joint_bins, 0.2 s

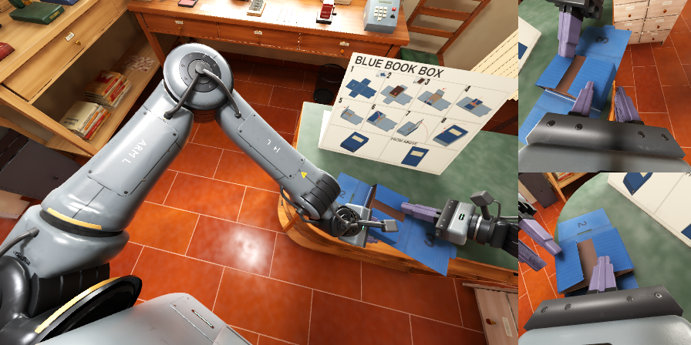R joints 106 62 -124 92 -31 41 -124, 547 -268 896, 13 74 -66, 98 -17 0, 0. L joints 102 4 -119 107 -16 -26 -82, 437 -205 887, 36 -71 -61, -93 -24 -28, 40. Torso joints 308. Base. Camera 212 32 1419, 36 22 -91, 52 -85 0

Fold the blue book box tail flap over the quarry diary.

127 129 128 129 128 127 128 0 128 129 128 124 129 132 126 108 128 128 128 128
